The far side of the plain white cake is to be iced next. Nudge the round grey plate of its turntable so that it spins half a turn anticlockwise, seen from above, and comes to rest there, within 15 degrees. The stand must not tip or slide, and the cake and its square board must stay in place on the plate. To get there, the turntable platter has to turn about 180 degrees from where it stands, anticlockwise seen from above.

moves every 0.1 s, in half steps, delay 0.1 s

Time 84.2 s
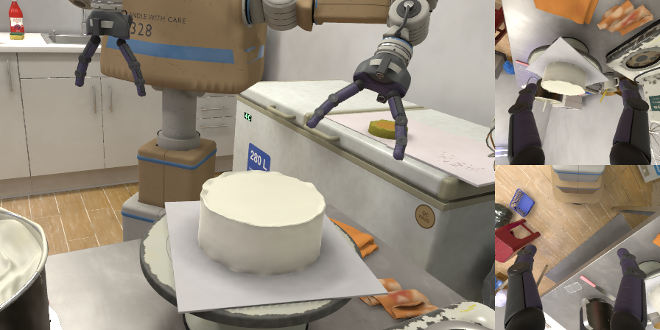C521 R432552482500600500596500470126t500426646i500574647e391470517 L549552424460575448588514454126t500575646i500426647e590502514

hold
hold
hold
hold
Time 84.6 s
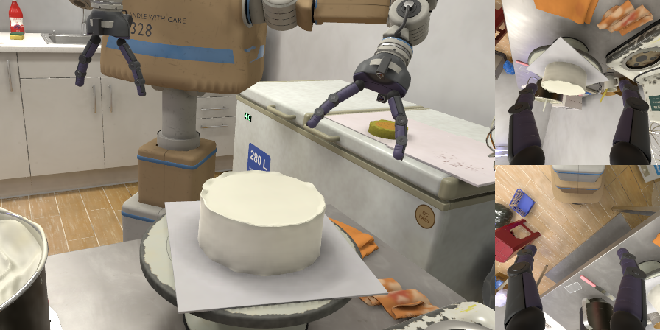C521 R432552482500600500596500471126t500426646i500574647e391470517 L549552424460575448588514454126t500575646i500426647e590502514

hold
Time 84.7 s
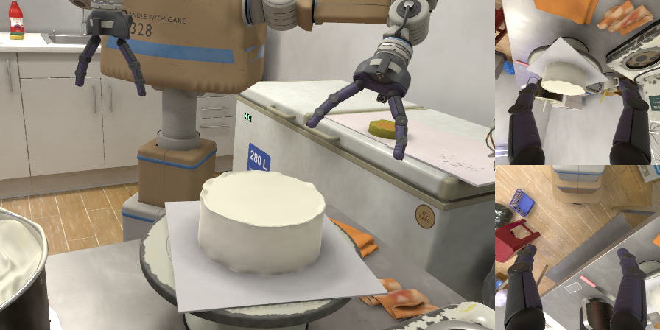C521 R432552482500600500596500471126t500426646i500574647e391470517 L549552424460575448588514454126t500575646i500426647e590502514

hold
hold
hold
hold
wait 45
done
